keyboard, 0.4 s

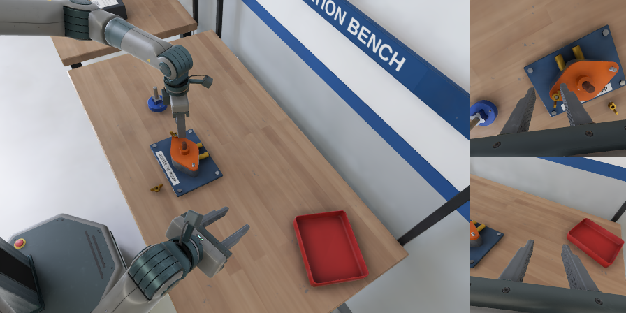R 52 722 317, 54 57 61, 75 0 -66, 55. L -111 824 679, -1 100 0, 22 0 -98, 49. Camera 910, 6 82 57, 100 -8 0

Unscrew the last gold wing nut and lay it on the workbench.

R> a1 L> a16 f8 s23
